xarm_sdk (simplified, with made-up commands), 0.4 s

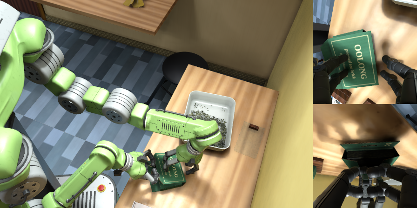R 439 -64 846, 65 8 -76, -12 99 0, 0, tips 1 1 145, 18 11 109, -18 11 108, -18 -11 108. L 524 -44 831, -33 1 -94, 94 -5 -33, 70, tips 18 43 147, 18 -43 147, -18 -45 146, -18 43 147. Base. Camera 410 -546 1907, 4 60 -80, 100 -8 0
right.set_servo_cartesian([438.9, -64.3, 846.5, 179.9, 40.8, -173.2])
right.set_gripper_position(0)
right.move_thumb(1.4, 0.7, 145.0)
right.move_index(18.4, 11.4, 108.5)
right.move_middle(-18.4, 11.3, 108.2)
right.move_ring(-18.4, -10.9, 108.1)
left.set_servo_cartesian([523.6, -43.9, 831.3, -160.7, 0.2, 86.9])
left.set_gripper_position(471)
left.move_thumb(18.4, 43.1, 146.7)
left.move_index(18.4, -42.9, 146.8)
left.move_middle(-18.4, -44.8, 146.3)
left.move_ring(-18.4, 43.0, 146.9)
base.move(0.0, 0.0, 0.0)

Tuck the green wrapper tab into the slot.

right.set_servo_cartesian([435.2, -64.0, 830.5, 179.9, 41.1, -173.2])
right.move_thumb(-0.2, -3.2, 146.4)
right.move_index(18.4, 11.2, 108.5)
right.move_middle(-18.4, 11.1, 108.3)
right.move_ring(-18.4, -11.0, 108.0)
left.set_servo_cartesian([522.7, -43.5, 828.4, -161.0, -0.1, 86.7])
left.set_gripper_position(476)
left.move_thumb(18.4, 43.3, 146.7)
left.move_index(18.4, -43.4, 146.8)
left.move_middle(-18.4, -47.8, 147.2)
left.move_ring(-18.4, 43.5, 146.8)
base.move(0.0, 0.1, 0.0)
